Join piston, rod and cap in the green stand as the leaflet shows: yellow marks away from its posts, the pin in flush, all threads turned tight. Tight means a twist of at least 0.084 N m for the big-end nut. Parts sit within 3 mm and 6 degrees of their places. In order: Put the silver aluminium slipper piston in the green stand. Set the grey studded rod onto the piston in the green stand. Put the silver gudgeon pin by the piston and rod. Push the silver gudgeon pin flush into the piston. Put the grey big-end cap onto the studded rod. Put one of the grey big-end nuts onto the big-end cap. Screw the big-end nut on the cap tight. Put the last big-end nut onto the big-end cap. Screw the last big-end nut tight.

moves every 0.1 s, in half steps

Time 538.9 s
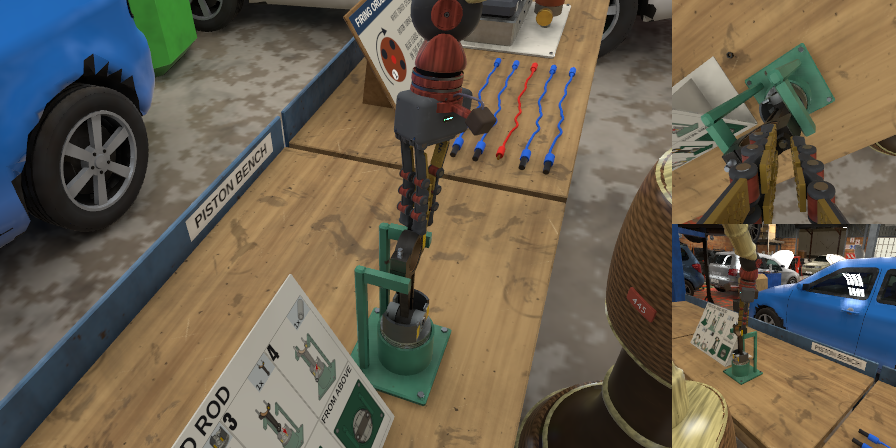C540 R522631412492598483579517559013e611499428

R500496500496538494500
R500498500496538494500
R502498501501490503500
hold
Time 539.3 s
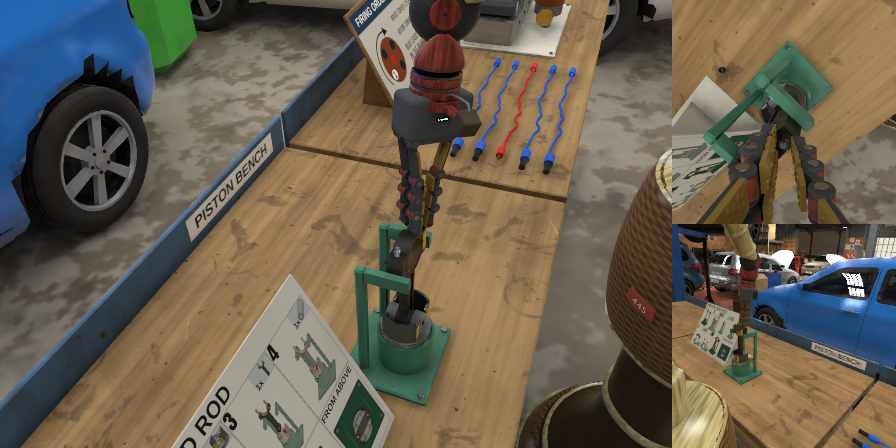C540 R521631412492598483589515544013e611499428

hold
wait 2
R502496501500500500511
hold
hold
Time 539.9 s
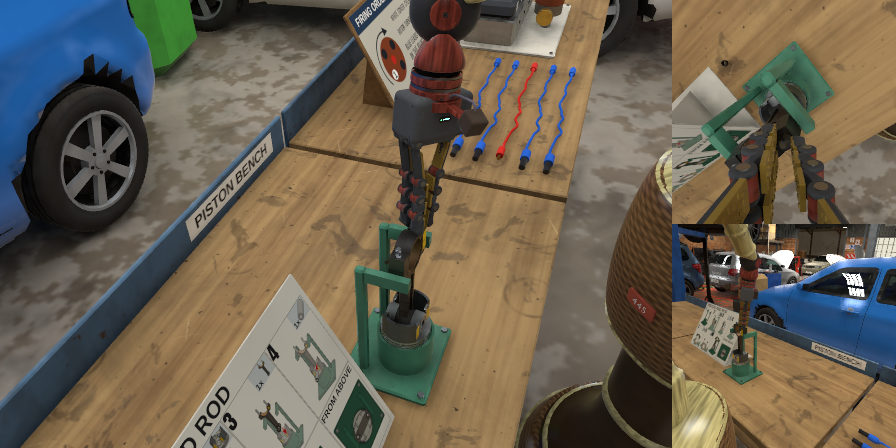C540 R522631412492598483586515548013e611499428

R502496501499500502500
hold
hold
hold
hold
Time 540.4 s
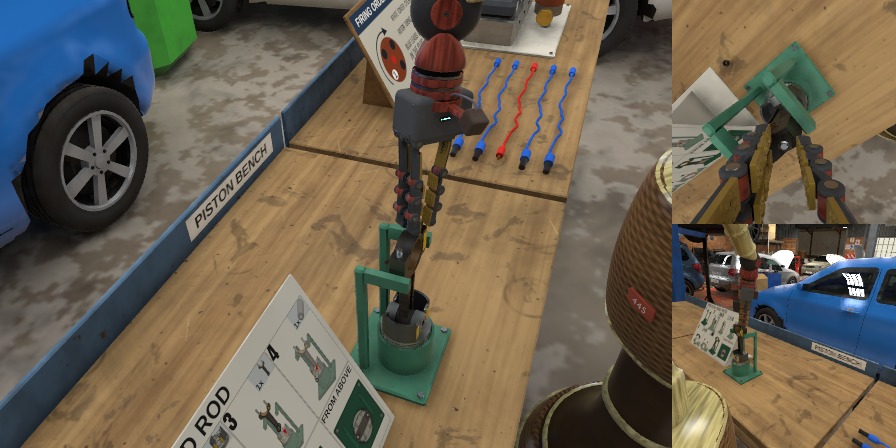C540 R521631412491598483586516548024e612499428

R504490502
R505480503500498500508
R505456507499490502500
R502432510501476503500
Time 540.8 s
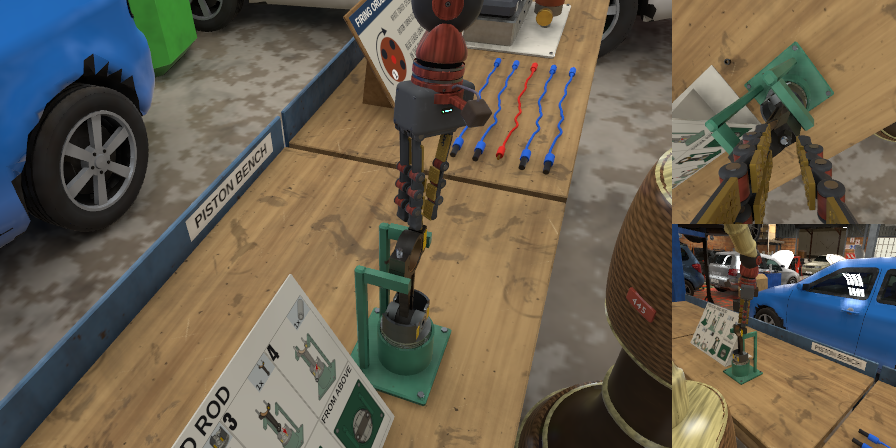C540 R522627413491598482585517551024e614497428

R483418507505448509500
R463420502505420513500
R446444496506404514500
R432470493506402514500
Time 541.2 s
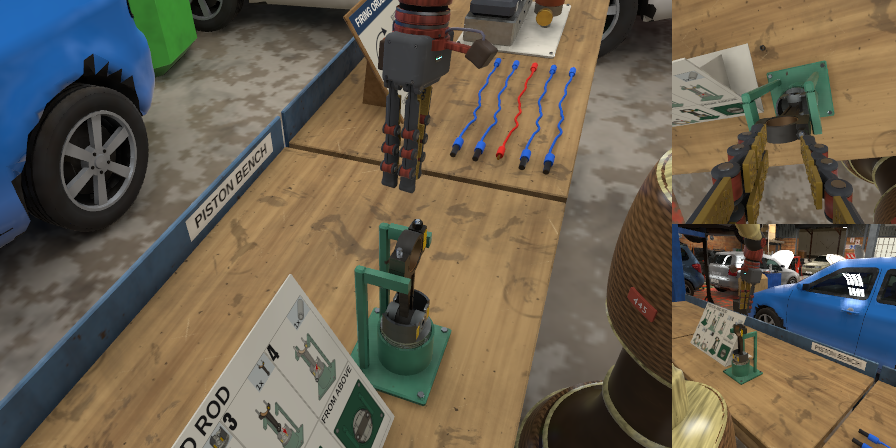C540 R517612413492598481554520582032e614496429

R425498490505402516500
R423520489505404516500
R426544488505404516500
R427564486505406518500
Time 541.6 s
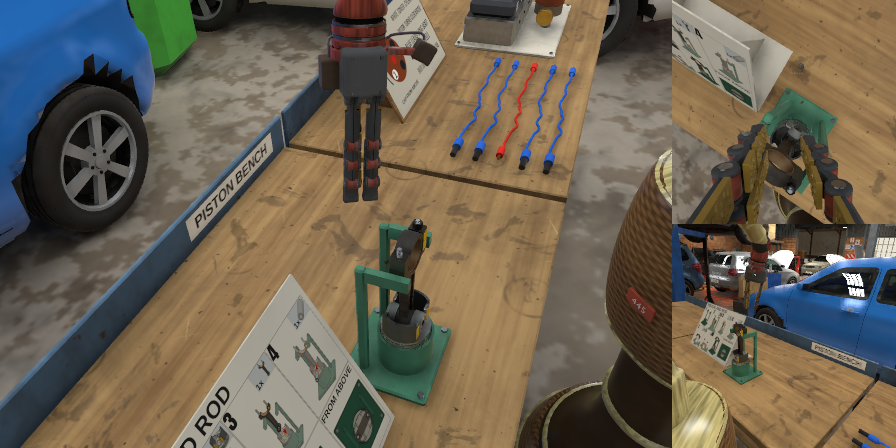C540 R498616411496598481474518595032e598505428

R431584486503414517500
R439596488504422515500
R450604489505432513500
R459606489503440513500
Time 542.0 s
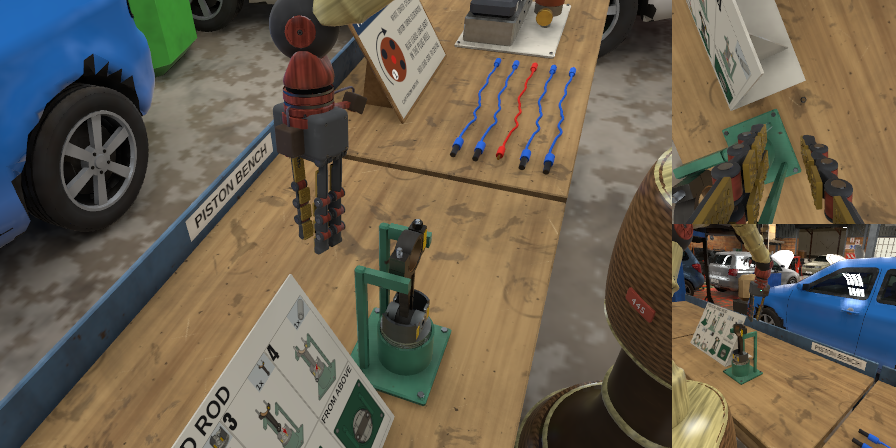C540 R484636408499598481424511564032e580520426

R470610489503448513500
R475612492504456511500
R481614493502462510500
R486616493500466509500
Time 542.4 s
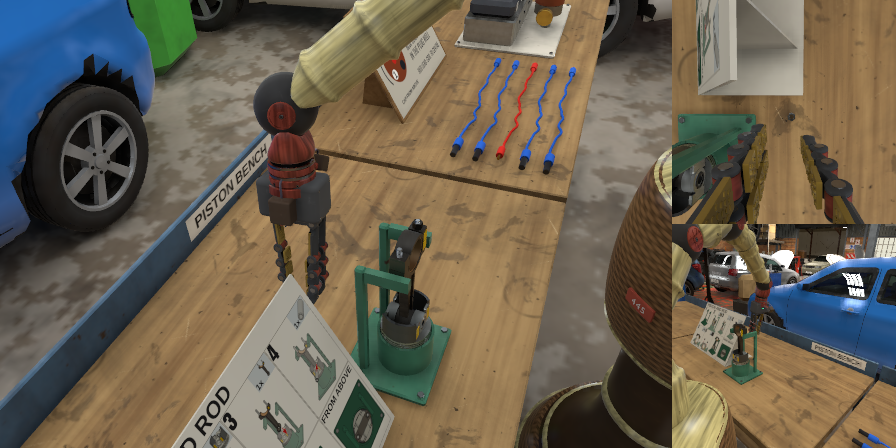C540 R477661406499598483406505533032e568536424

R492616494501470507500
R495608496501474507500
R499582497502482505500
R503552499502490505500
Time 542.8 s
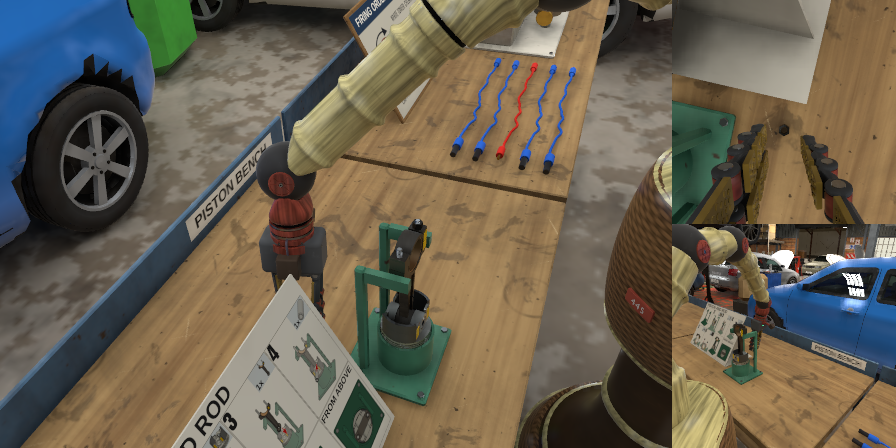C540 R476684405500599483401502514032e561550423

R503522499
hold
hold
R505514498500516500500
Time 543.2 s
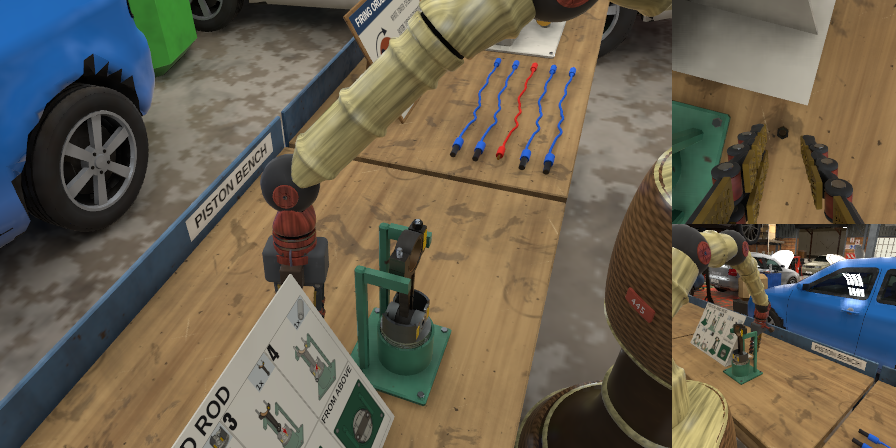C540 R476687405498599483401500512032e560552423

R506534496500528500500
R507540495500522500500
R503532495499510502476
R500524496
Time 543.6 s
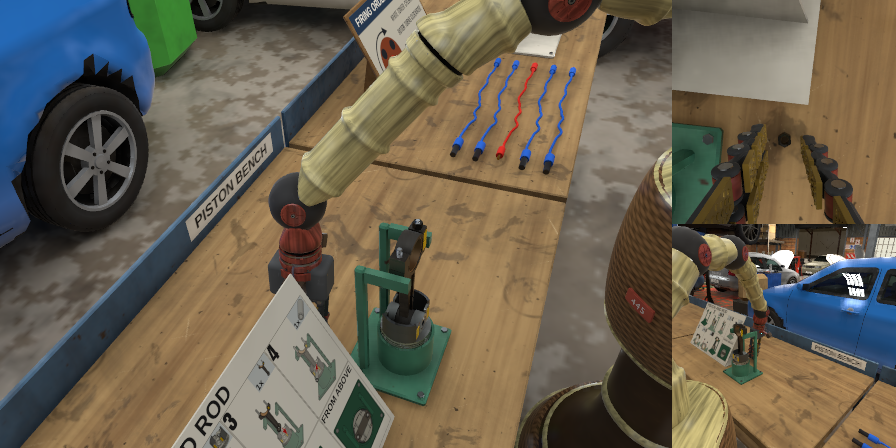C540 R476695404496599484404500526032e559556422

R502520496
hold
hold
R500496500
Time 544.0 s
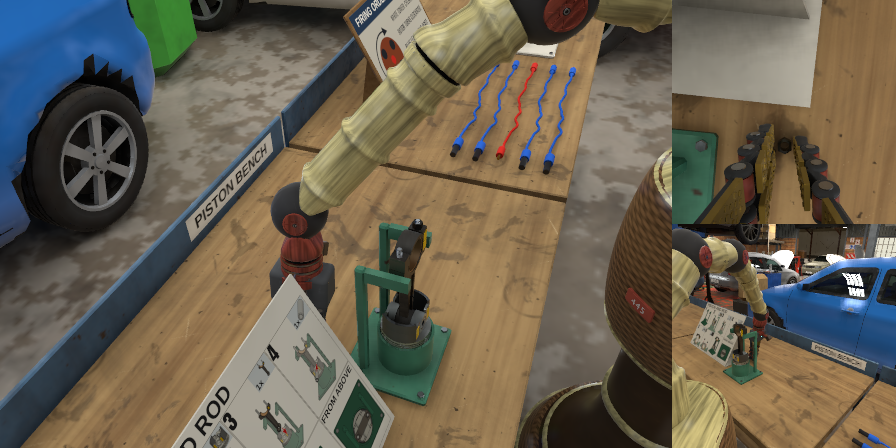C540 R476698403495599483404500527013e558558422

hold
hold
hold
R503490499500500500492
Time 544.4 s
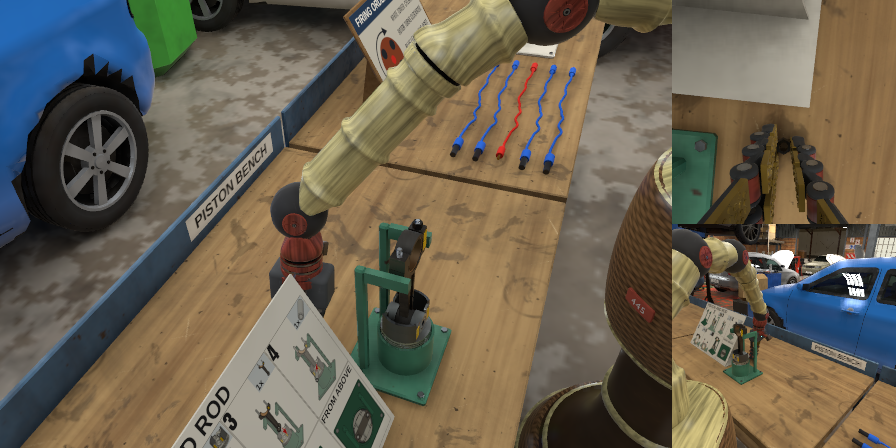C540 R476698403495598483404500527012e558558422

R503480499
R503454499500498500500
R504428500500496500500
R506402501500492500500
